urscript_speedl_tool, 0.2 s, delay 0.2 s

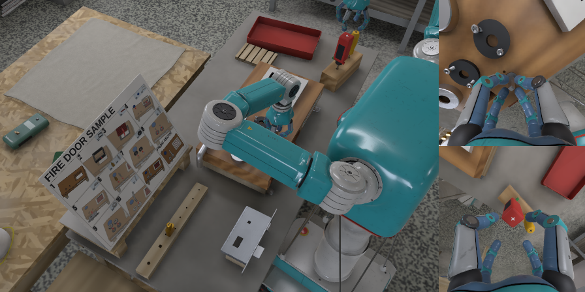R 449 946 1233, 0 100 -2, 66 1 75, 61, tips 0 -37 123, 38 0 123, 0 38 123, -37 0 123. L 179 1087 862, 0 100 -1, 50 0 87, 18, tips 0 15 123, 16 0 123, 0 -16 123, -16 0 123. Base. Camera 1229, -1 80 60, 100 1 0

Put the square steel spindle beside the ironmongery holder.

speedl(in_tool([0.000, 0.000, 0.000, 0.00, 0.00, 0.00]), a=5) # right
rq_move(130) # right
set_thumb([0.000, 0.000, 0.000]) # right
set_index([0.000, 0.000, 0.000]) # right
set_middle([0.000, 0.000, 0.000]) # right
set_ring([0.000, 0.000, 0.000]) # right
speedl(in_tool([0.000, -0.002, -0.002, 0.00, -0.01, -0.02]), a=5) # left
rq_move(247) # left
set_thumb([0.000, -0.014, 0.000]) # left
set_index([-0.016, 0.000, 0.001]) # left
set_middle([0.000, 0.016, 0.000]) # left
set_ring([0.013, 0.000, 0.000]) # left
set_base([0.000, 0.000, 0.00])
